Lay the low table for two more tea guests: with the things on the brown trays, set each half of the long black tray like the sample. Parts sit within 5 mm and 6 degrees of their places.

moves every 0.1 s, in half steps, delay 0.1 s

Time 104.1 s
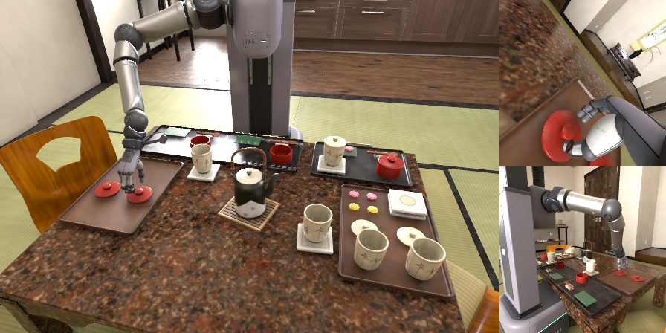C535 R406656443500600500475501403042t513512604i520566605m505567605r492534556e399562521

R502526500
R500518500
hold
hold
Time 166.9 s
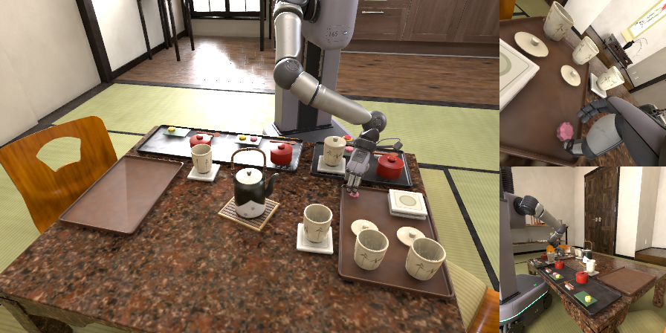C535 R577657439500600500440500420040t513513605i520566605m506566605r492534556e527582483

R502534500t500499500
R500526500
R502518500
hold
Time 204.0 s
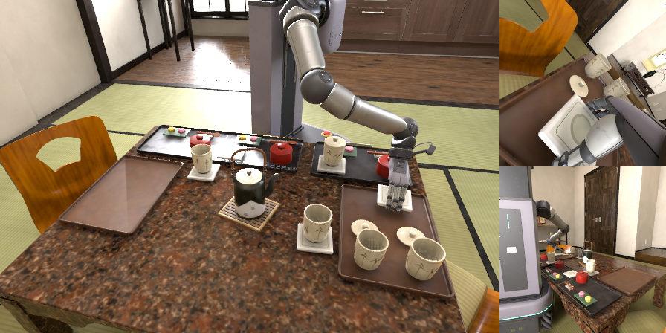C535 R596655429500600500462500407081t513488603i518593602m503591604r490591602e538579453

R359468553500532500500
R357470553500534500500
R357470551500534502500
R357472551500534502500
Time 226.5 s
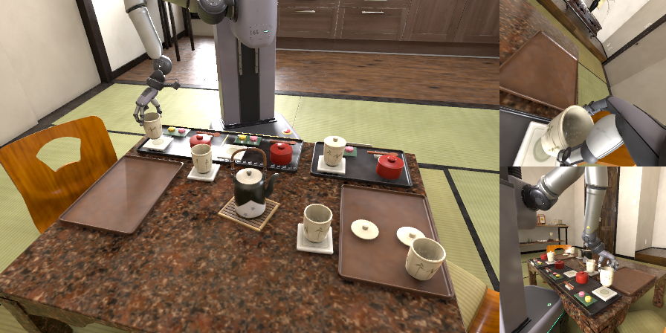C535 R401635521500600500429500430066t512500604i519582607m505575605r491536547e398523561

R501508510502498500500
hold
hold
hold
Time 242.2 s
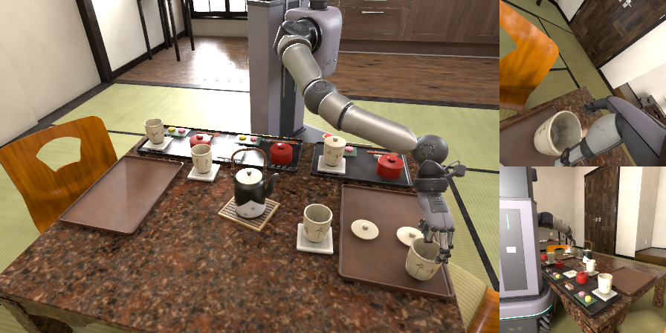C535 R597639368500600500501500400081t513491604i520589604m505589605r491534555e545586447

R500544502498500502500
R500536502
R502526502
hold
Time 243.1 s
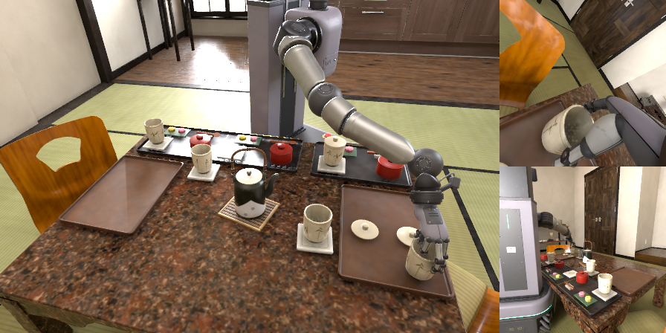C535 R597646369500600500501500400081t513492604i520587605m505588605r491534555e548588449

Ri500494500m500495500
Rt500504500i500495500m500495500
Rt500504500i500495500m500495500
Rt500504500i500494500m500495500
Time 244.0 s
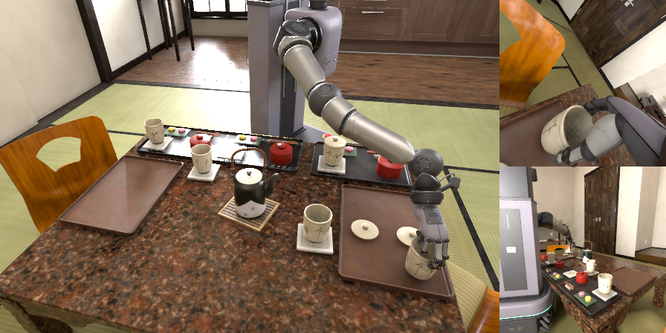C535 R597646369500600500501500400066t513498604i520578605m505576605r491534555e548588449

Rt500513501i499494501m500497500
R500496500t500511501m500496500r500500497
R498486500i499494500m500495500
R500474502i500493500r500500498
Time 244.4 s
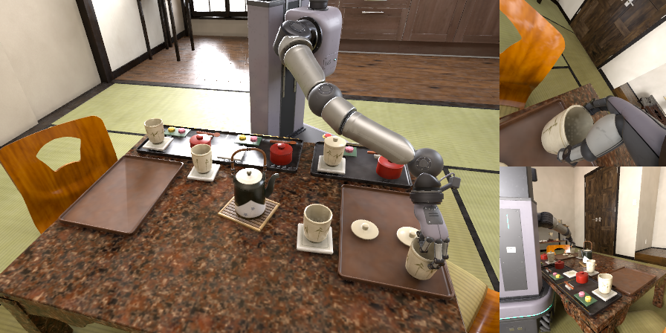C535 R597646368500600500501500400063t513501605i520577606m505577605r491534553e548588449

R500474502r500500498
R500480502
Ri499494500r500500498
hold
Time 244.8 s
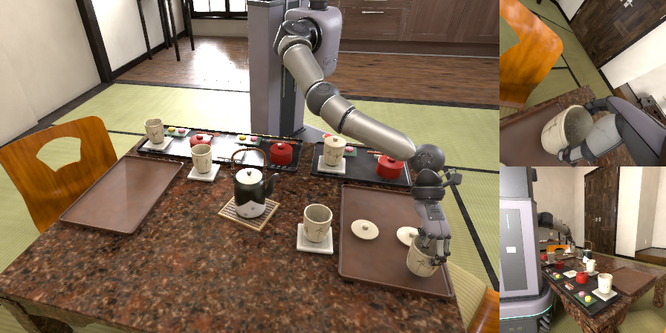C535 R597643368500600500501500400063t513501605i520576605m505577606r491534550e546587448

Rr500501498
hold
hold
R500488502r500501498e500494500
R500474502e500480500
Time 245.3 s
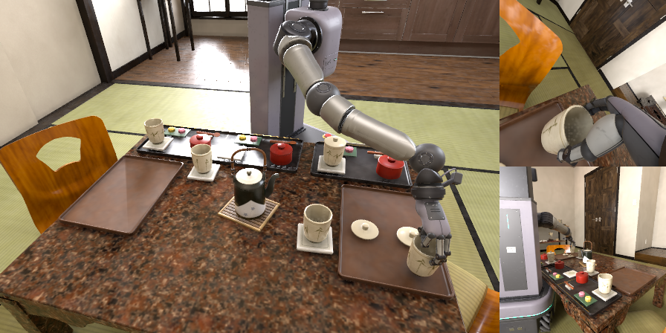C535 R597643368500600500501500400063t513501605i520577605m505577605r491535548e546587448

R500458502e500462500
R500442502e498448500
R500428502e496438498
R500426500e496436498
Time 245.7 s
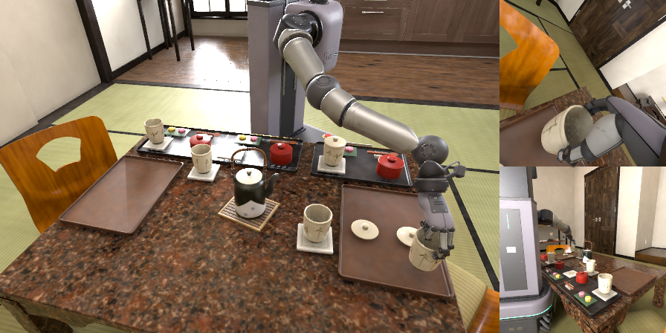C535 R597635369500600499501499400063t513501605i520577605m505577605r491536547e546580448

R500434500e498442498
R500444502e500448500
R500444502e500448500
R500444502e500446500
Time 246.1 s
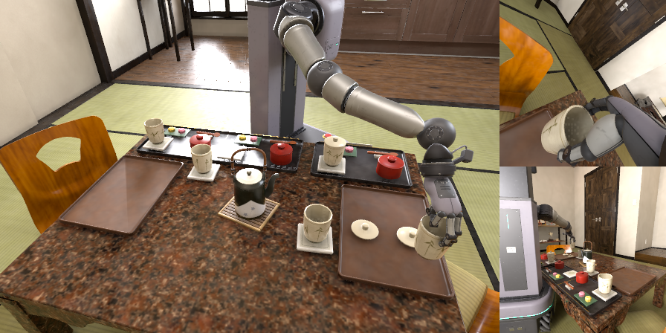C535 R597624368500600500501500400063t513501605i520577605m505577605r491536547e545571448

R500442502e500446500
R500442502e500446500
R500442502e500446500
R500450502e504448502
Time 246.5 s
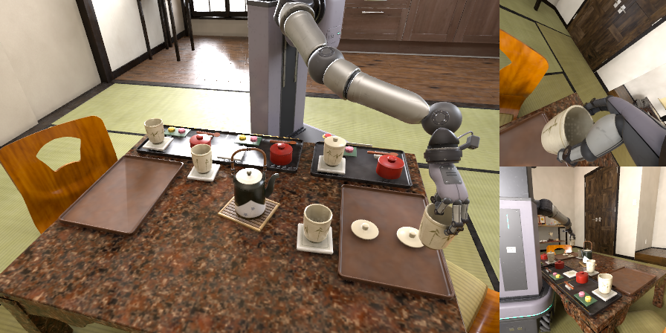C535 R597617368500600500501500400063t513501605i520577605m505577605r491536547e545562448

R500464502e506458503
hold
hold
hold
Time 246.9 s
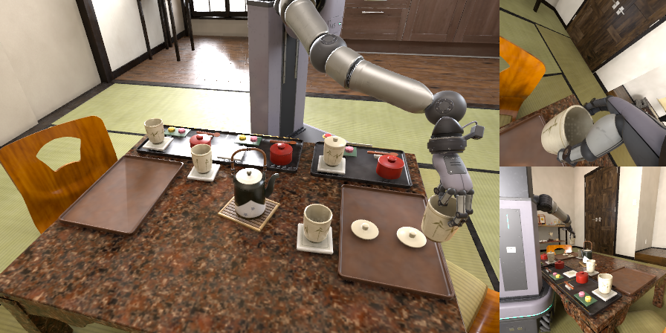C535 R597613369500600500501500400063t513501605i520577605m505577605r491536547e546557448

hold
R486498517
R468502537
R444508565
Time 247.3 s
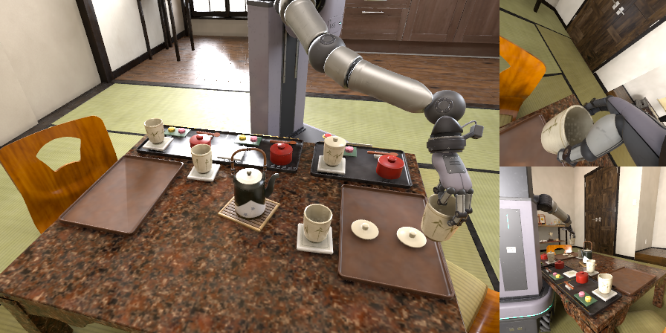C535 R595613370500600499501499400063t513501605i520577605m505577606r491536547e542558447

R425512590
R414516607e346502512
R407518616e350490520
R403518618502500500500e361478527
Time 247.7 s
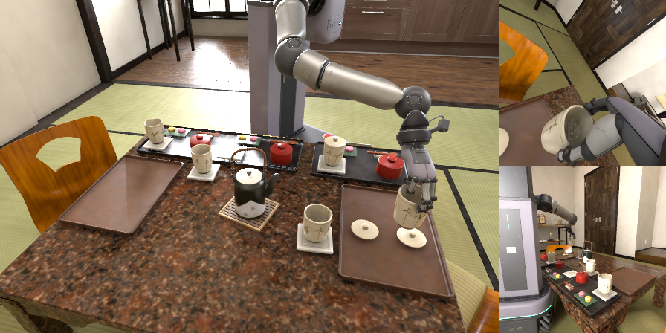C535 R583616385500600499501499400063t513501605i520577605m505577606r491536547e518558448

R403518618
R403520618
R403522620
R401522619
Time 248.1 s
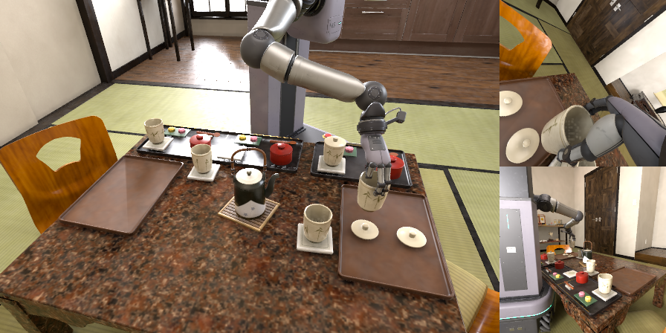C535 R565620405500600499501499400063t513501605i520577605m505577606r491536547e499552453

R401522617
R401524617
R403524616
R401524615
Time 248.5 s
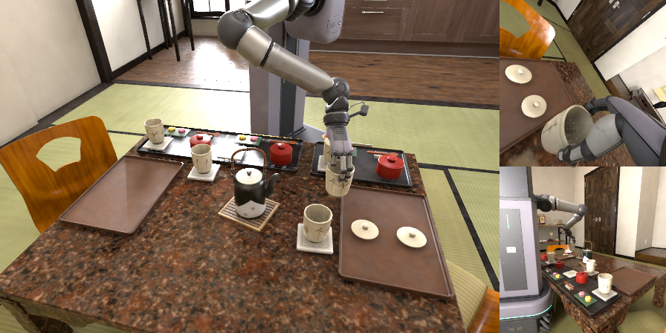C535 R551624421500600499501499400063t513501605i520577605m505577606r491536547e487541459

R401522613
R401522613e469436531
R401522613502500498500
R399520613
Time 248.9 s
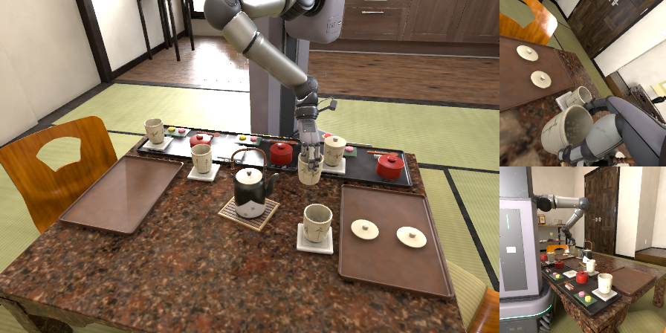C535 R535628439500600499501499400063t513501605i520577605m505577606r491536547e481531464

R399518611
R399516611
R399514611e499476508
R399512613
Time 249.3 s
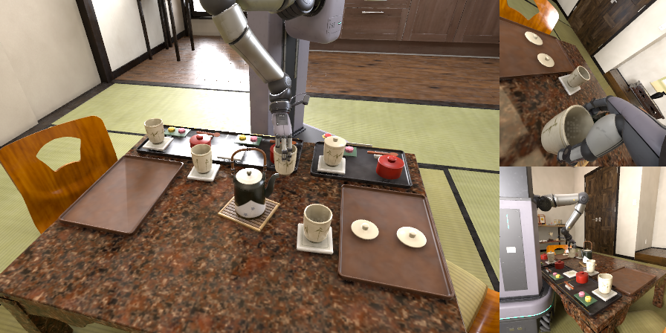C535 R519631456501600500501500400063t513501605i520577605m505577606r491536547e479525467

R401508613
R401506613
R401504613
R403504616
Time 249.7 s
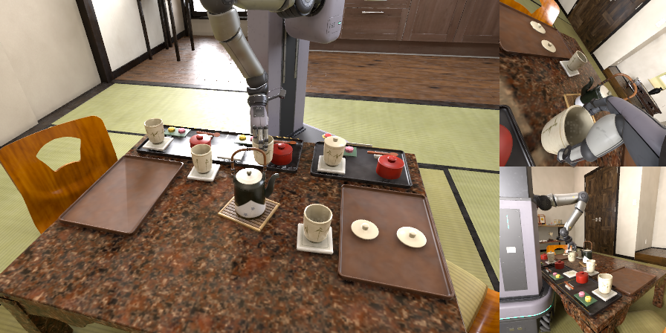C535 R502633474500600500501500400063t513501605i520577605m505577606r491536547e479526467

R403502616
R405504616
R407504612
R423506595
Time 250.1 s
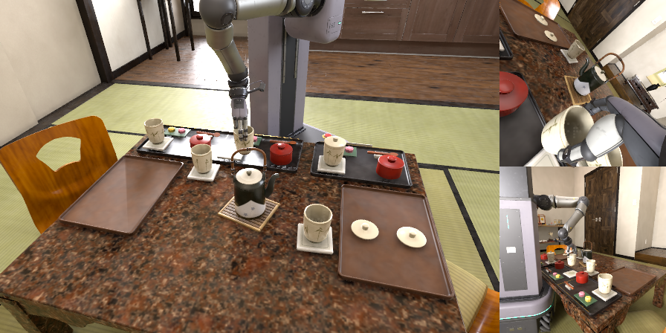C535 R486634492501600500501500400063t513501605i520577605m505577606r491536547e479537466

R439508575
R461510549
R477510528
R491506513
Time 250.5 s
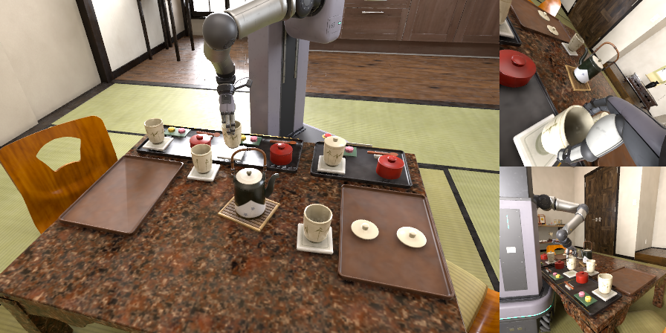C535 R478636502501600500501500400063t513501605i520577605m505577606r491536547e479548468

hold
hold
hold
hold
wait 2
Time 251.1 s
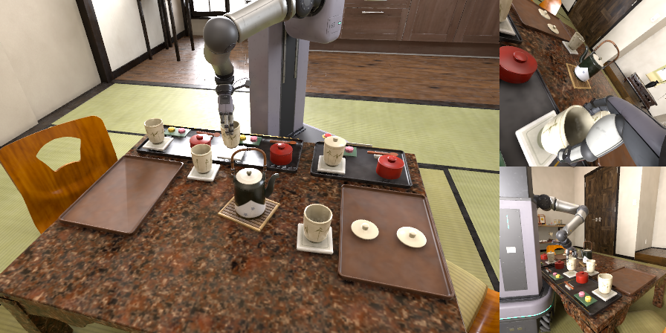C535 R478636503501600500501500400063t513501605i520577605m505577606r491536547e479549468

R504500498
hold
hold
R502498500
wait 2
R500514500e497510508
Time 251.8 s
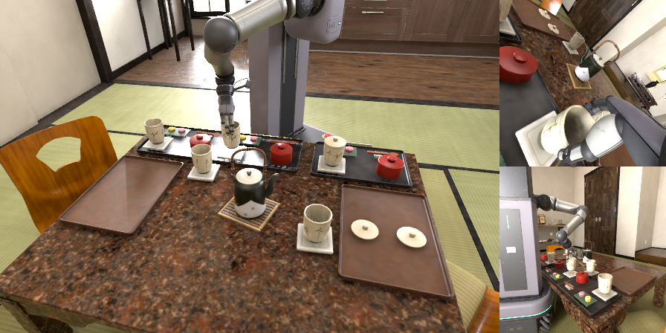C535 R478636503501600500501500400063t513501605i520577605m505577606r491536547e479549468

R500528500
R500534502
R502528500
hold
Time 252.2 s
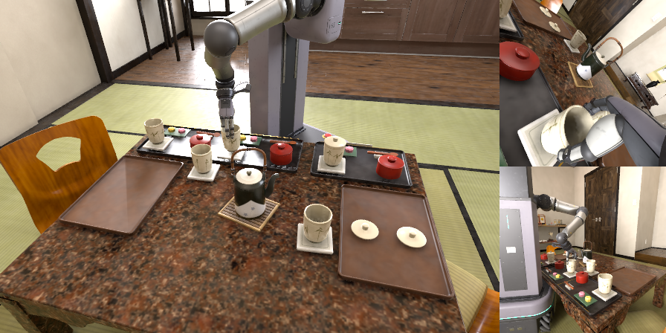C535 R478641503501600500501500400063t513501605i520577605m505577606r491536547e479552469

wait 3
R500500500t500508500i500495500m500496499
Rt500503500i500498500m500499500
Rt500499500i500501500m500501500
Rt500498500i500503500m500502500
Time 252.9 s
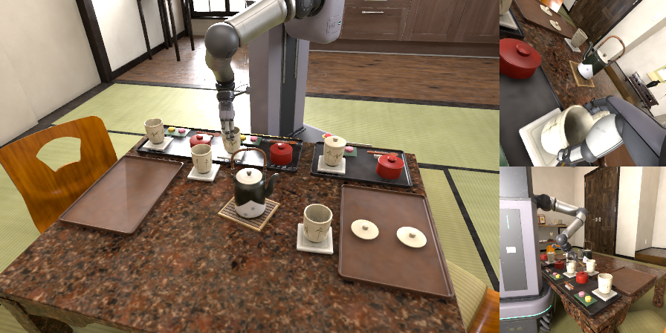C535 R478642503501600500501500400065t513499604i520577605m505577605r491536547e479553469

Rt500497500i500504500m500504500
Rt500496500i500504500m500505500
Rt500493499i500509499m500509500r500499504
Ri500507500r501498505
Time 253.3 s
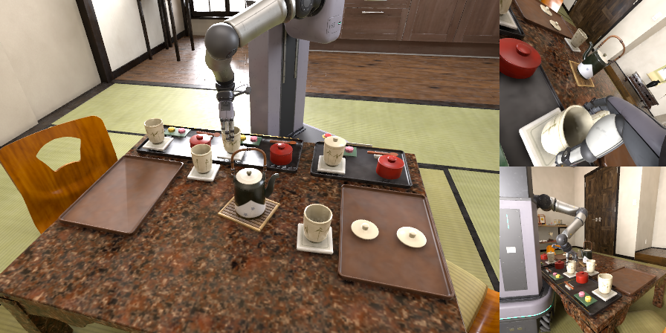C535 R478642503501600500501500400074t513495604i520582605m505582605r491536547e479553469

Rr501498506
Rr500499505
hold
hold
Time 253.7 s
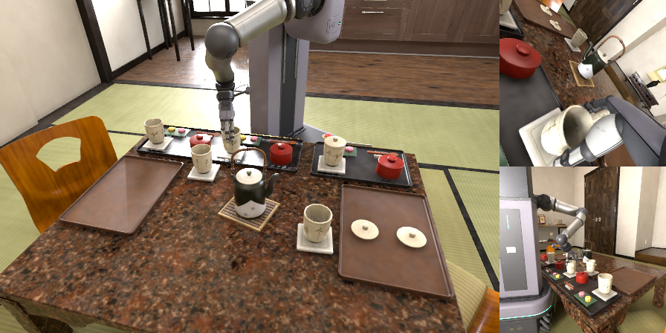C535 R478642503501600500501500400081t513491603i520588605m505587605r492533554e479553469

hold
Rr500500501
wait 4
R502494500
R502470500
R502446500
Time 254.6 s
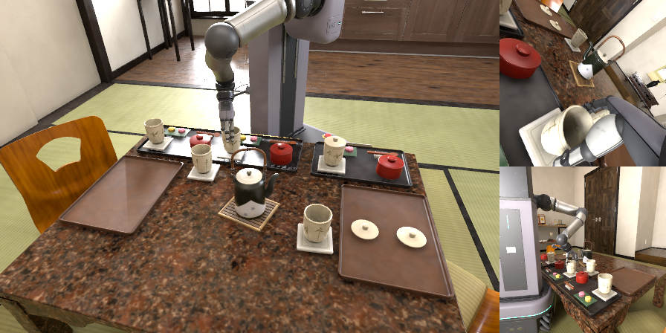C535 R478641503501600500501500400081t513491603i520588605m505587605r491534556e479552469

R502448500
hold
hold
R500494500
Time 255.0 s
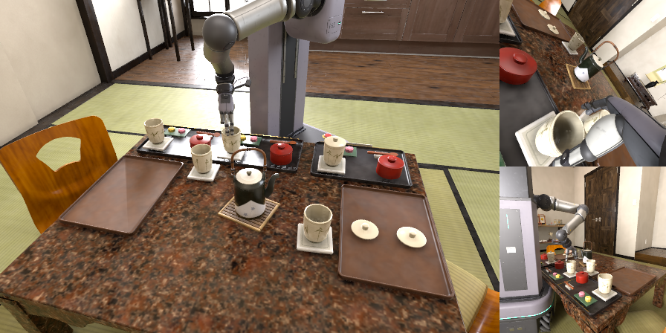C535 R478635503501600500501500400081t513491603i520588605m505587605r491534556e479547468

hold
hold
R515490485t500508501i500495501m500496500
R533484467500498500500t500516501i500487501m500488500
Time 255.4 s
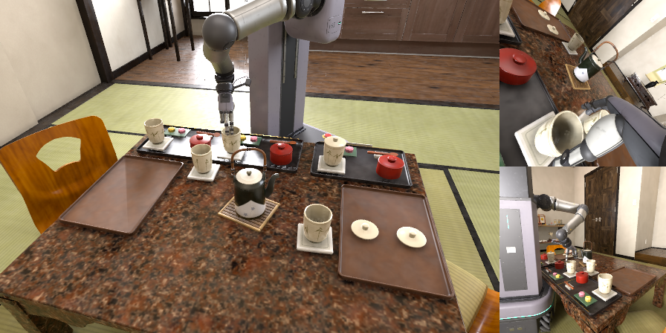C535 R478634502501600500501500400081t513492604i520586605m505587605r491534556e479547468

R558482441500496500500
R578486421500494500500t500512500i500491499m501488500
R593490406500492500500t500512500i500491499m501488500
R602492399500492500500t500507500i500490500m500488500e504420498
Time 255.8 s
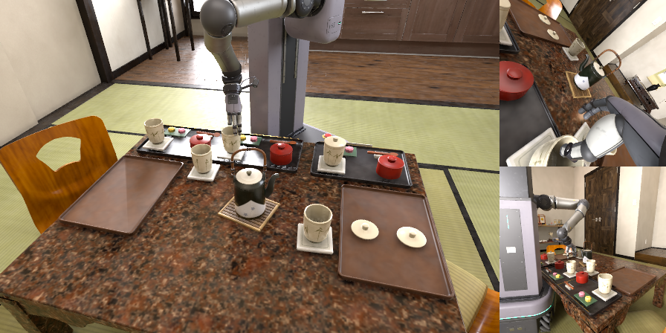C535 R489632491500600500504500400049t513510605i520571605m506571605r491534556e479534466

R606496395500490500500t500506500i500495500m500495500
R606500393500490500500i500495500m500496500
R606504393500488498500i500499500
R606508393500488498500t500507499i499496500m500495499r500500498
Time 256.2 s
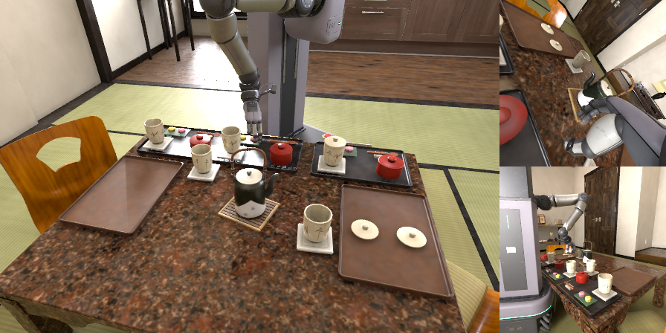C535 R507633473500600500510500400036t513516605i520564605m505563605r491534556e479526467

R606512393500486498500t500501500i500499500m500499500r500500499
R606516393498484500500i500499500r500500501
R606520395498484500500r500500501
R604522395498484500500
